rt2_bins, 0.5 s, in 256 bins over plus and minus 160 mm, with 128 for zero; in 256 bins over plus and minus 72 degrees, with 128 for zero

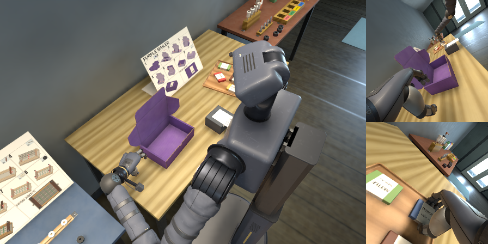R 346 -816 20, 0 0 -100, 13 -99 0, 51, tips 16 15 125, 21 81 125, 4 81 125, -13 80 121, -28 80 109. L 428 175 161, 8 -37 -93, -20 91 -37, 60, tips 14 -9 124, 24 -84 125, 6 -84 125, -10 -41 66, -21 -39 60. Base. Camera -32 545 1161, 34 -53 -78, -85 -53 0

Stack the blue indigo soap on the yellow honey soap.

0 129 127 128 128 128 128 162 128 132 127 128 125 128 128 125 128 128 128 128 128 126 128 128 128 128 128 128 128 95 128 128 128 128 128 128 128 128 128 128 128 128 128 128 128 128 128 128
